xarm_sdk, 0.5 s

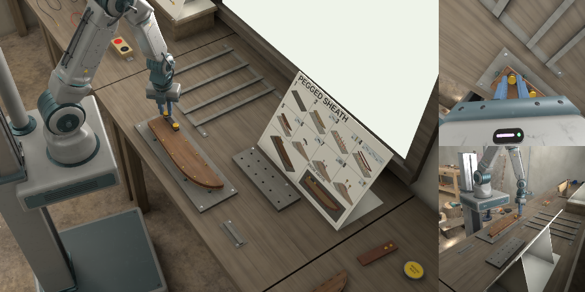R 391 120 870, 1 1 -100, 85 -53 0, 18. Base. Camera 106 -1191 2190, 23 62 -75, 94 -35 -1
arm.set_servo_cartesian([391.4, 119.6, 870.1, 179.9, -0.4, 58.3])
arm.set_gripper_position(143)
base.move(0.0, 0.0, 0.0)

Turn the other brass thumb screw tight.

arm.set_servo_cartesian([391.4, 118.5, 869.0, 180.4, -0.1, -5.7])
arm.set_gripper_position(2)
